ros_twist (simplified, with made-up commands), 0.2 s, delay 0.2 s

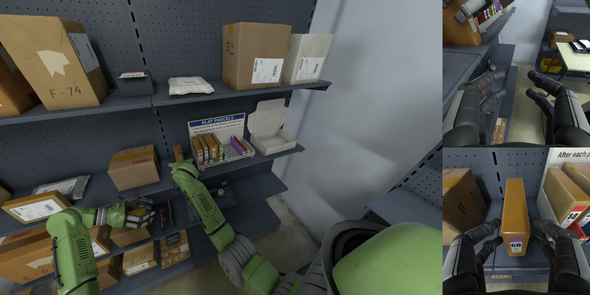R 736 -51 1132, 87 0 -50, 0 -100 0, 49, tips 18 -33 146, 18 32 147, -18 33 146, -18 -33 146. L 566 120 1062, 10 -89 -44, -99 -11 0, 36, tips 18 26 147, 18 -26 146, -18 -26 146, -18 26 146. Base. Head -22 35. Camera 116 -31 1654, 76 -30 -58, -37 -93 0

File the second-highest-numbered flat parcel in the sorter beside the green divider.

right_twist: {linear: {x: 0.000, y: 0.000, z: 0.000}, angular: {x: 0.00, y: 0.00, z: 0.00}}
right_gripper: {position: 0.024}
right_thumb: {thumb_x: 0.000, thumb_y: 0.018, thumb_z: 0.000}
right_index: {index_x: 0.000, index_y: -0.007, index_z: 0.000}
right_middle: {middle_x: 0.000, middle_y: -0.015, middle_z: 0.000}
right_ring: {ring_x: 0.000, ring_y: 0.007, ring_z: 0.000}
left_twist: {linear: {x: 0.000, y: 0.000, z: 0.000}, angular: {x: 0.00, y: 0.00, z: 0.00}}
left_gripper: {position: 0.037}
left_thumb: {thumb_x: 0.000, thumb_y: 0.000, thumb_z: 0.000}
left_index: {index_x: 0.000, index_y: 0.000, index_z: 0.000}
left_middle: {middle_x: 0.000, middle_y: 0.000, middle_z: 0.000}
left_ring: {ring_x: 0.000, ring_y: 0.000, ring_z: 0.000}
cmd_vel: {linear: {x: 0.000, y: 0.000}, angular: {z: 0.00}}
head: {pan: 0.00, tilt: 0.00}
